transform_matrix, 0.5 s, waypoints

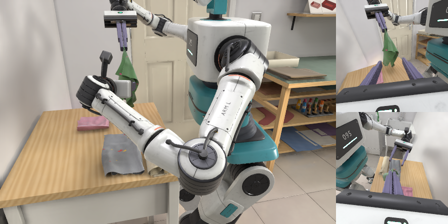R 384 -115 1111, -11 76 -64, 99 14 0, 2. L 387 44 1011, -14 -96 -26, -99 14 0, 74. Base. Camera 292 841 1270, -7 -91 -41, -100 8 0
right matrix: -0.093 0.990 -0.110 0.384 0.636 0.144 0.759 -0.115 0.766 0.001 -0.642 1.111; gripper: 0.002
left matrix: -0.039 -0.990 -0.136 0.387 -0.253 0.142 -0.957 0.044 0.967 -0.002 -0.256 1.011; gripper: 0.074
base: 0.000 0.000 0.000

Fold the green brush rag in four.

right matrix: -0.094 0.989 -0.111 0.383 0.634 0.145 0.759 -0.115 0.767 0.001 -0.641 1.111; gripper: 0.000
left matrix: -0.081 -0.929 -0.360 0.411 -0.195 0.369 -0.909 0.023 0.977 -0.004 -0.211 1.026; gripper: 0.078
